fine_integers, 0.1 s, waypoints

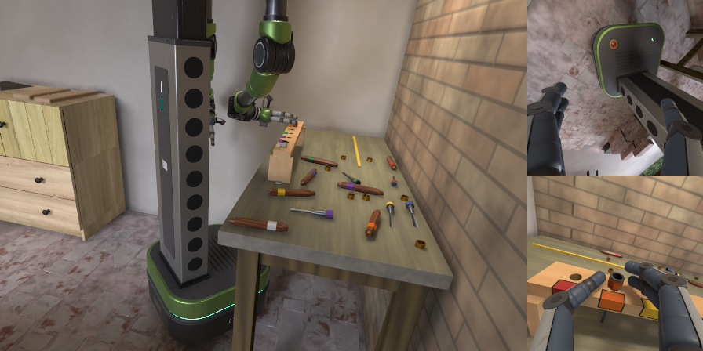R 315 -114 887, 68 -73 -6, -67 -65 36, 28, tips 0 -22 144, 12 22 146, -12 25 146. L 138 287 688, -19 -33 -92, -16 -92 36, 126, tips 0 75 145, 12 -74 147, -12 -74 147. Base. Camera -539 -1061 1181, 56 73 -39, 81 -58 8
31501,-11425,88735,18103,-4239,14455,2786,0,-2181,14449,1151,2154,14618,-1152,2476,14642,13798,28655,68835,27600,-2761,-2302,12610,0,7518,14543,1152,-7409,14653,-1151,-7409,14653,0,0,0

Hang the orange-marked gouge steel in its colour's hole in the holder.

32077,-11960,90061,18151,-4154,14323,3989,0,-3392,14553,1151,2290,14654,-1151,2383,14636,13928,28689,68854,27591,-2949,-2277,12610,0,7519,14542,1151,-7410,14652,-1152,-7410,14652,16,20,3
